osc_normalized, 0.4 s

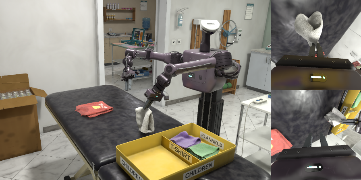R 494 -311 1049, 39 50 -78, -3 85 53, 26. L 572 -49 1006, 30 -39 -87, 93 -7 35, 5. Base. Camera 1561 959 1576, -63 -71 -31, -75 66 2

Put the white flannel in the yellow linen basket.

[0.000, 0.000, 0.000, 0.000, 0.000, 0.000, 0.53, -0.265, 0.022, -0.228, -0.012, -0.164, 0.003, 1.00, 0.000, 0.000, 0.000]
